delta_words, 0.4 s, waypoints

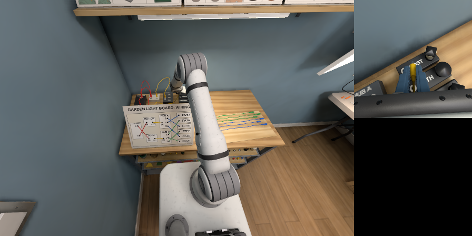R 44 676 793, 25 73 64, 92 3 -38, 10. Base. Camera 772, 0 80 59, 100 0 0

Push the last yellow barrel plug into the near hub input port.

R left 13 up 30 near 24 tipnear 20 cw 14 tipleft 16 close 10 B500500500
